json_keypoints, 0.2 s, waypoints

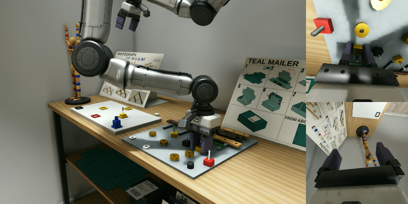R 494 237 396, 15 35 -93, -85 53 6, 94. L -47 -17 27, 0 0 -100, 79 61 0, 31. Camera -702 146 336, 97 -3 -25, -3 -100 -1
{"right": {"points": [476.3, 195.3, 507.4, 542.0, 206.6, 392.5, 445.5, 266.8, 399.8]}, "left": {"points": [-47.0, -17.0, 147.3, -26.7, -1.2, 27.4, -67.0, -32.1, 27.3]}}

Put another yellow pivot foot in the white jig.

{"right": {"points": [476.6, 196.6, 507.9, 541.8, 206.9, 392.6, 445.7, 267.7, 400.0]}, "left": {"points": [-46.9, -15.5, 147.6, -38.9, -9.5, 27.6, -54.9, -21.5, 27.6]}}
